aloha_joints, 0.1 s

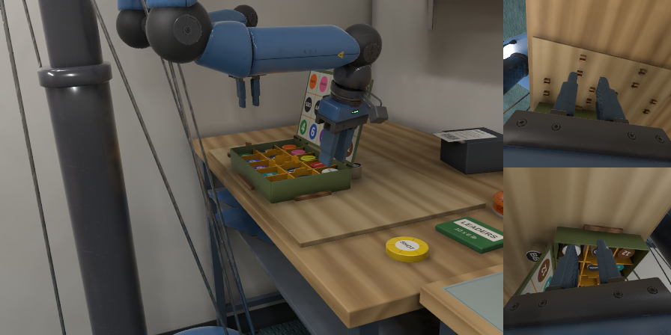R joints -4 -12 99 16 -93 -106, 335 -135 95, -10 27 -96, -94 -35 0, 29. L joints 26 -16 112 0 -96 -112, 309 325 136, 0 0 -100, 100 6 0, 29. Torso joints 837. Base. Camera -80 -958 376, 27 91 -31, 95 -31 -6
[0.445, -0.284, 1.961, 0.000, -1.677, -1.957, 0.31, -0.072, -0.203, 1.736, 0.282, -1.619, -1.858, 0.31, 0.837, 0.000, 0.000, 0.000]

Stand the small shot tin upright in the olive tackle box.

[0.445, -0.284, 1.961, 0.000, -1.678, -1.957, 0.31, 0.008, -0.116, 1.652, 0.278, -1.699, -2.084, 0.31, 0.837, 0.000, 0.000, 0.000]
